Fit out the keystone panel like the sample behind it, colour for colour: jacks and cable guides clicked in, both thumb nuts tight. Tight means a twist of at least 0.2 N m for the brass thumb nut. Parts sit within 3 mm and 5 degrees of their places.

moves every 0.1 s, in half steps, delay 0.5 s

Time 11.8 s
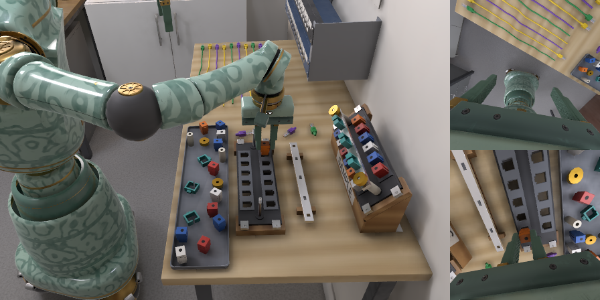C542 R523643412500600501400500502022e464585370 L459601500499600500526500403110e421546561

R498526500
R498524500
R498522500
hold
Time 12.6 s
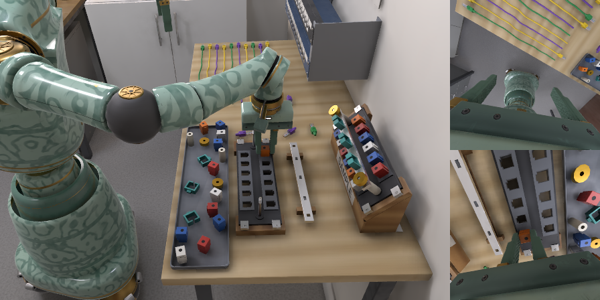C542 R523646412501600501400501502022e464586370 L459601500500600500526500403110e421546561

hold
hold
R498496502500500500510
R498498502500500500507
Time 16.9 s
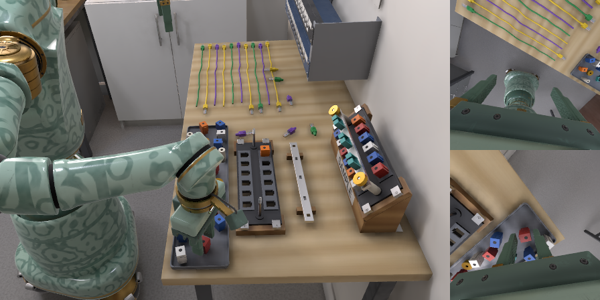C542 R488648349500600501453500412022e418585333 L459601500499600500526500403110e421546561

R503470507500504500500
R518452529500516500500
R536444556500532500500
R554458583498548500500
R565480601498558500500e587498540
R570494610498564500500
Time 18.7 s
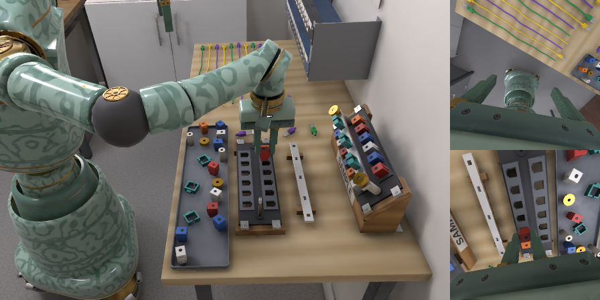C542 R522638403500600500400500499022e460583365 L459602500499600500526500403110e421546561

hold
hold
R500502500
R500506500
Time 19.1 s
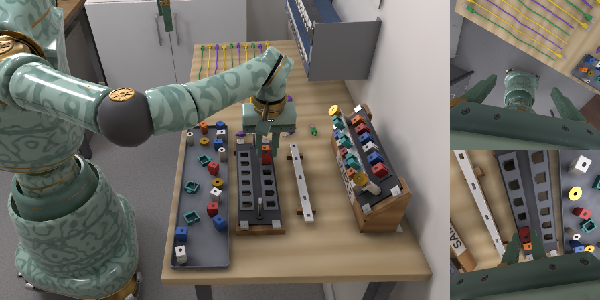C542 R523642404500600500400500501022e461584366 L459601500499600500526500403110e420546561

R498508502
R498510502
R498514500
R498520500500500500500
R498524500
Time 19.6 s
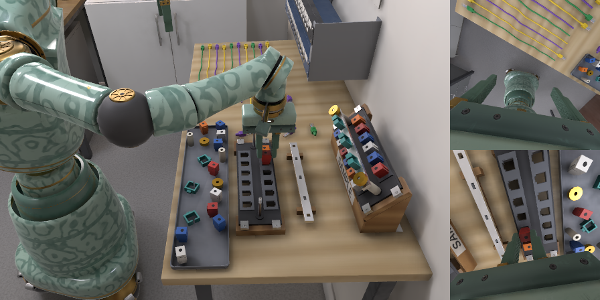C542 R523643404500600500400500501022e461584366 L459601500499600500526500403110e421546561

R498528500
R498528500
hold
R498524500
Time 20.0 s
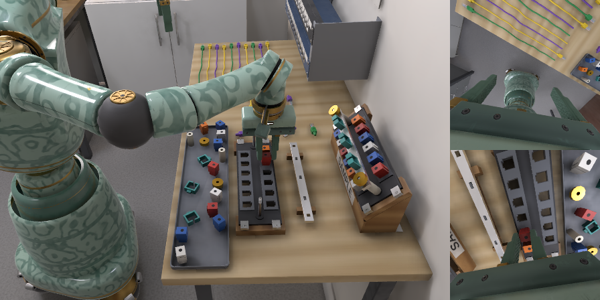C542 R523644404501600500400501501022e461585366 L459601500499600500526500403110e421546561

R498514500
R498504500
R498498500
R498496502
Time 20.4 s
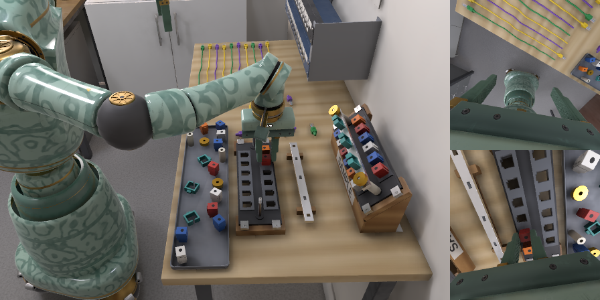C542 R523645404502600500400502502022e461586366 L459601500500600500526500403110e421546561

hold
hold
hold
R498498502500500500510
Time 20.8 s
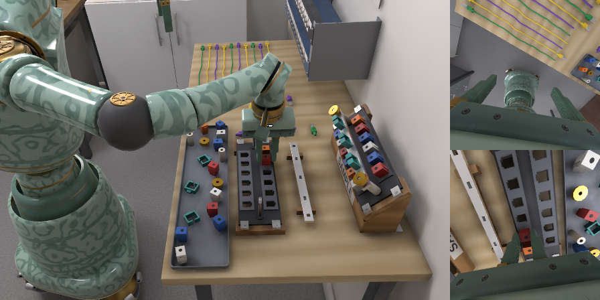C542 R523645404501600500400501501022e461586366 L459602500499600500526500403110e421546561

R498498502500500500507
hold
R500496498
R500490498
R498480500
R491470505
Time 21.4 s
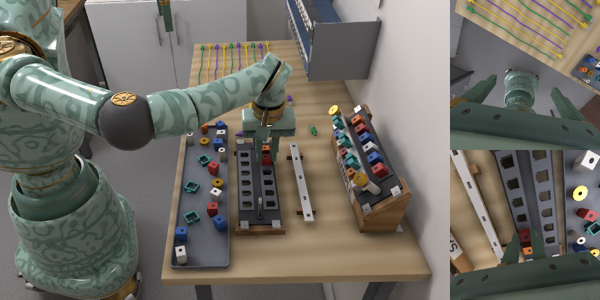C542 R523645404501600500400501501022e461586366 L459601500499600500526500403110e420546561

R478466513
R451476531
R426490547500502500504
R410502559
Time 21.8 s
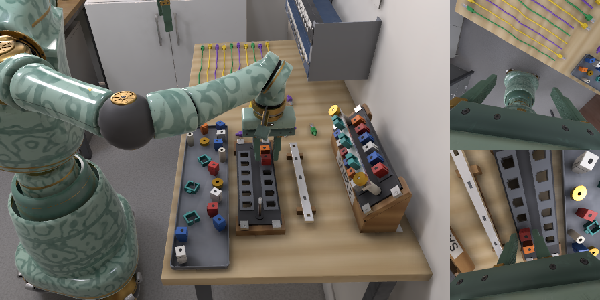C542 R523644404501600500400501501029e461586366 L459601500499600500526500403110e420546561

R405508562
R417514552
R435516540
R462514522
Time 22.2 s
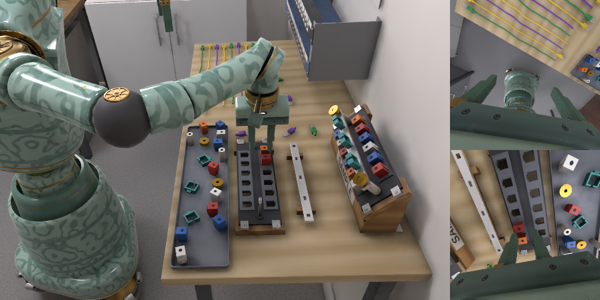C542 R518639408501600500400501501029e460583363 L459601500499600500526500403110e420546561

R485510508
hold
hold
R500498502
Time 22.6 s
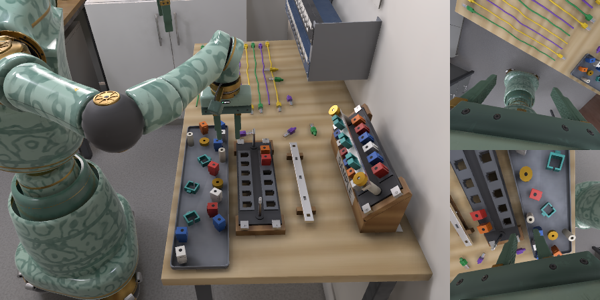C542 R500640420502600500400502502033e457582360 L459601500499600500526500403110e421546561

hold
hold
R498504500500502500500
R498510502
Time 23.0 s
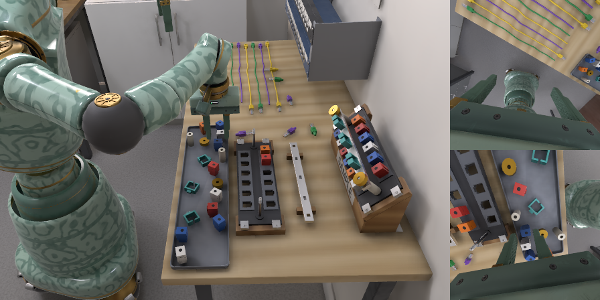C542 R495642422501600500400501502033e457583360 L459601500499600500526500403110e421546561

R498520502
R500528500
R500524500
R498514500
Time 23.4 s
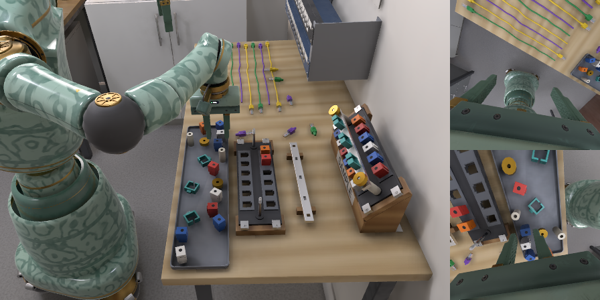C542 R495642423501600500400501502033e457583360 L459601500499600500526500403110e421546561

R498506500
hold
hold
R500498500500500500467
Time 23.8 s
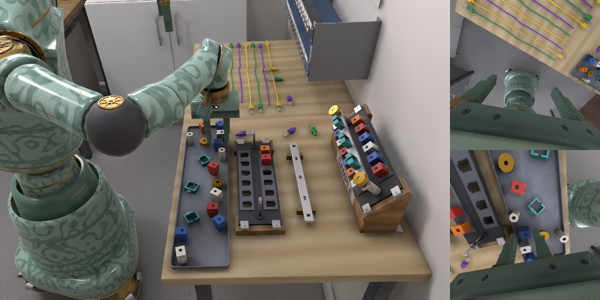C542 R495646423501600500400501503033e458585361 L459601500499600500526500403110e420546561

hold
R498500500
R498500500
hold
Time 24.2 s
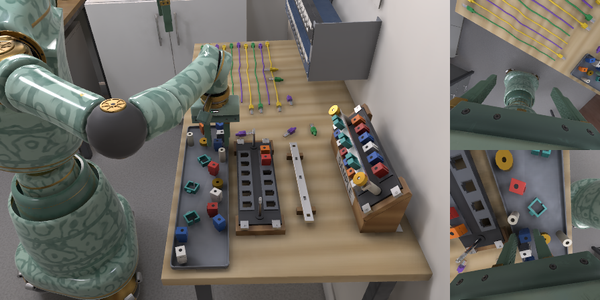C542 R495648423501600500400501503033e458586361 L459601500499600500526500403110e420546561

hold
R500486500
R500472500
R502450498
R507438491
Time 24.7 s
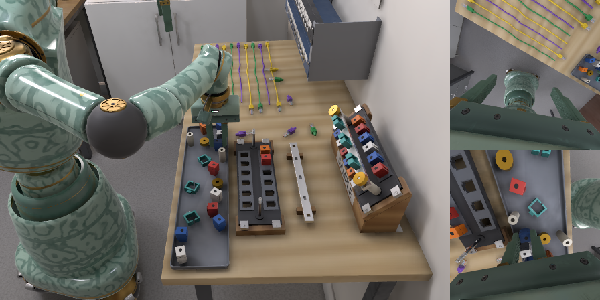C542 R495648423501600500400501503022e458586361 L459601500499600500526500403110e421546561

R534452467
R560478443
R579494423e497498495
R588498415500498500500
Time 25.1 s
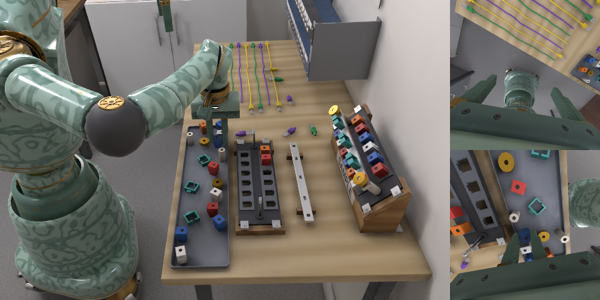C542 R495645423501600500400501503022e458585361 L459601500499600500526500403110e421546561

R588498417
R576504427
R550516451
R524526477
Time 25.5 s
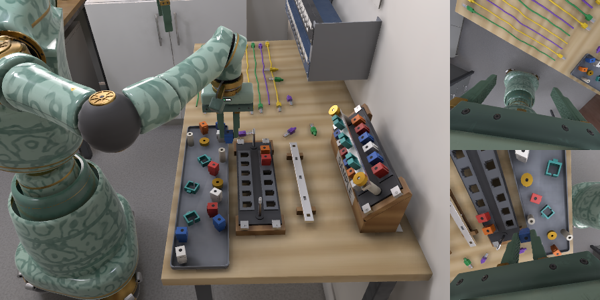C542 R504636414500600500400500503022e457581359 L459601500499600500526500403110e420546561

R507526493
R500518498
R498508500
R498502500
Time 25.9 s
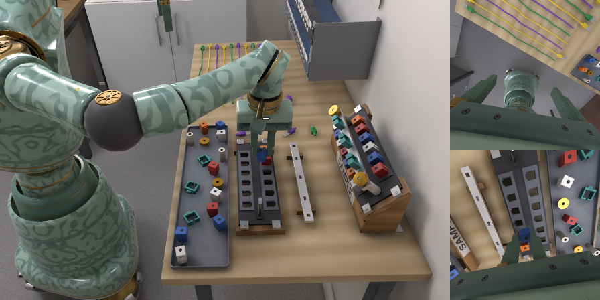C542 R521637398499600501400499502022e458582361 L459601500499600500526500403110e420546561

hold
hold
R500502502
R498506502
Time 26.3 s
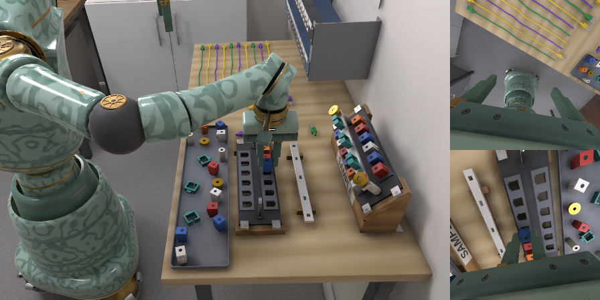C542 R523642396500600500400500502022e459585362 L459601500499600500526500403110e420546561

R498508500
R500506500
R500508500
R498512500
R498518500
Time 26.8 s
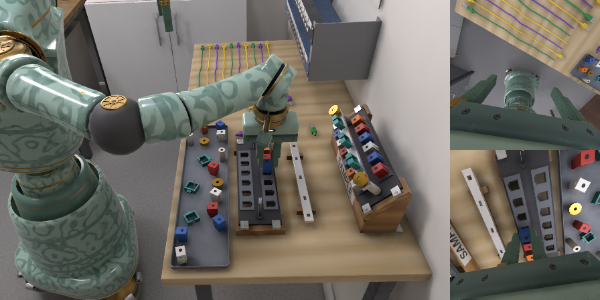C542 R523642396500600500400500502022e459585362 L459601500499600500526500403110e421546561

R498524500
R498528500
R498528500
R498522500
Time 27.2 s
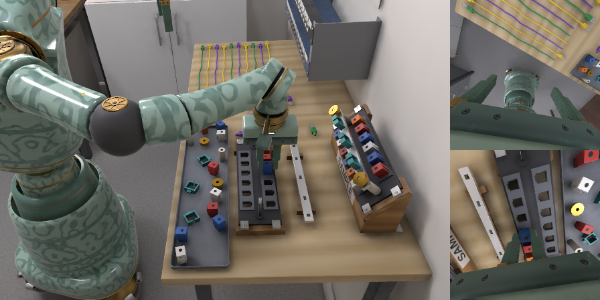C542 R523644396500600500400500502022e459586362 L459601500499600500526500403110e421546561

hold
R498512500
R498500500
R498496500
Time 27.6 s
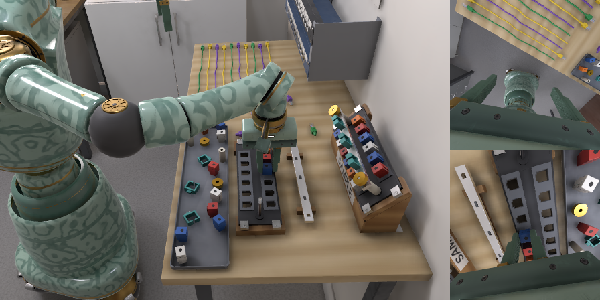C542 R523646396501600500400501502022e459587362 L459601500500600500526500403110e421546561

R498494500
hold
hold
hold
R498496502498500500510
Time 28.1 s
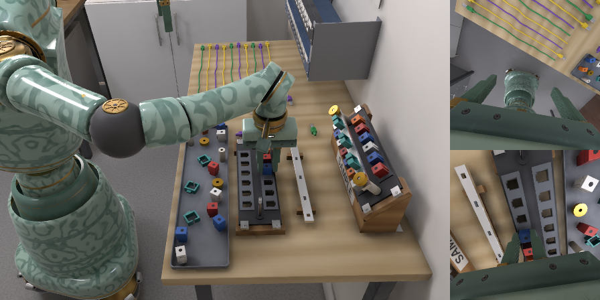C542 R523646396501600500400501502022e459587362 L459602500499600500526500403110e421546561

R498498500498500500507
hold
R500500500 L500500500
R500490500
R496480499
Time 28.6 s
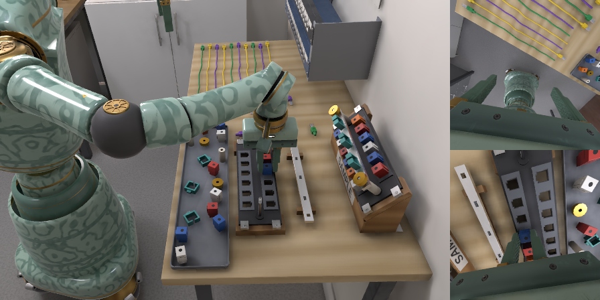C542 R523646396500600500400500502022e459587362 L459601500499600500526500403110e420546561

R488470496500504500500
R480466489500510500500
R451476474502528500500
R422492457502544500504
